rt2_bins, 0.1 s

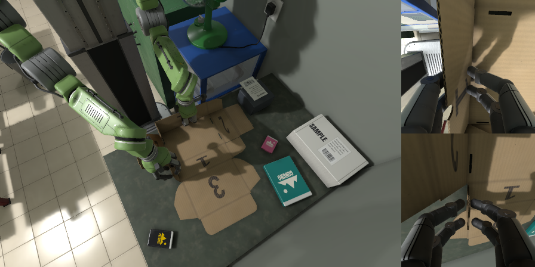R 520 3 65, 27 23 -93, 2 97 25, 7, tips 19 -12 147, 18 11 147, -18 13 147, -18 -13 147. L 342 170 23, 1 -1 -100, 100 -8 1, 0, tips 18 4 145, 18 -9 146, -18 -10 146, -18 4 145. Base. Camera 726 -10 799, -35 23 -91, 51 86 2

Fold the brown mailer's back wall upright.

0 128 128 128 128 128 128 254 128 129 128 128 127 128 128 126 128 128 129 128 128 128 128 128 128 128 255 128 128 128 128 128 128 128 128 128 128 128 128 128 128 128
